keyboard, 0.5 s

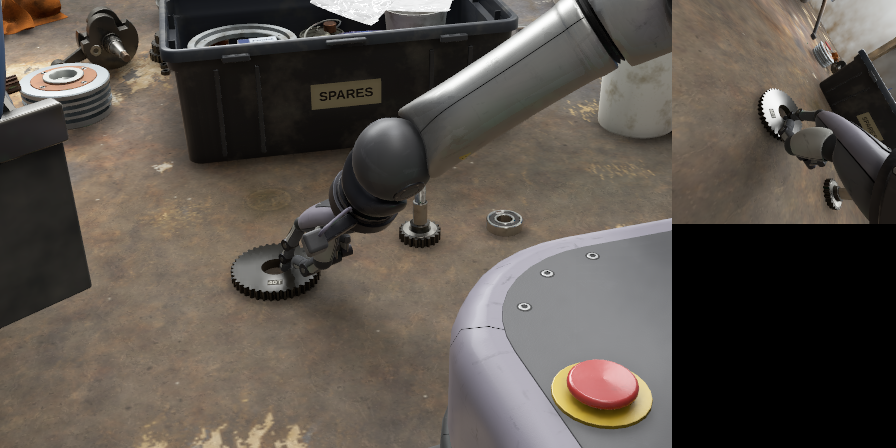R -31 548 803, 0 100 0, -58 0 82, 0, tips 27 66 79, 25 94 101, 5 33 54, -8 32 49. Camera 561, -2 51 86, 100 4 0

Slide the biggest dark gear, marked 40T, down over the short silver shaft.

> a16 r34 w11 k1 l1 index 0 -2 0
